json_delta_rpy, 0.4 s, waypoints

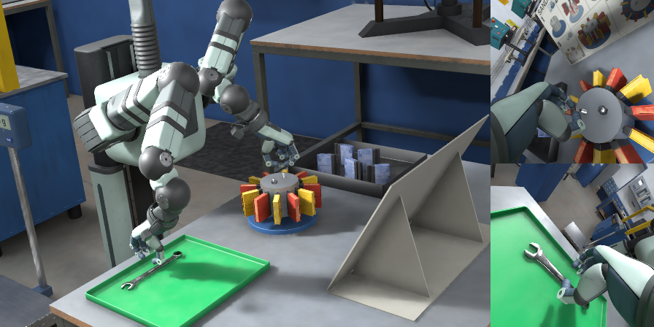R 355 -366 30, 1 1 -100, -100 4 -1, 15, tips 14 20 91, 14 59 91, 6 37 62, -8 34 55. L 454 4 129, 0 1 -100, -80 -60 0, 3, tips 15 -27 89, 15 -49 91, 6 -37 60, -8 -28 56. Base. Camera 1416 -1276 784, -60 71 -37, 79 61 -9

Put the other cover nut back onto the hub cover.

{"right": {"position": {"x": 0.0, "y": 0.1, "z": 0.0}, "rotation": {"roll": -0.1, "pitch": 0.0, "yaw": 0.0}, "grip": 0.18, "thumb": {"thumb_x": 0.1, "thumb_y": 0.1, "thumb_z": 0.0}, "index": {"index_x": 0.0, "index_y": 0.2, "index_z": -0.2}, "middle": {"middle_x": 0.0, "middle_y": 0.0, "middle_z": 0.1}, "ring": {"ring_x": 0.0, "ring_y": 0.1, "ring_z": -0.8}}, "left": {"position": {"x": -0.2, "y": 1.9, "z": -0.6}, "grip": 0.00, "thumb": {"thumb_x": 0.1, "thumb_y": -3.0, "thumb_z": -1.1}, "index": {"index_x": 0.3, "index_y": 3.1, "index_z": -1.5}, "middle": {"middle_x": -0.1, "middle_y": 0.0, "middle_z": 0.4}, "ring": {"ring_x": 0.0, "ring_y": 0.1, "ring_z": 0.0}}, "base": {"forward": 0.1, "left": 0.0, "turn_left": 0.0}}
